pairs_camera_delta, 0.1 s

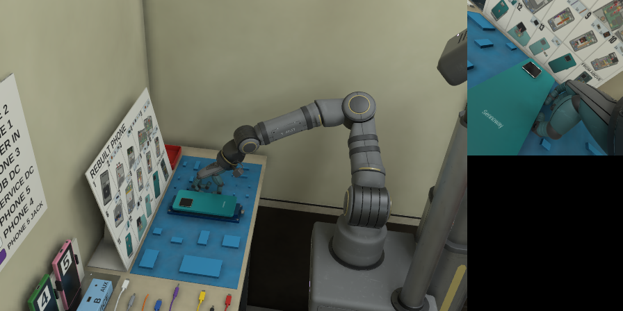R -77 118 1426, -3 89 46, -99 -10 12, 11, tips 15 23 90, 14 56 92, 5 37 62. Base. Camera 928, 3 -82 -57

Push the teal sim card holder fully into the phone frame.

position x=+0 y=-1 z=+1 grip=+1 thumb thumb_x=+0 thumb_y=-1 thumb_z=+0 index index_x=+0 index_y=+0 index_z=+0 middle middle_x=+0 middle_y=+0 middle_z=+0 | base forward=+0 left=+0 turn_left=+0.0
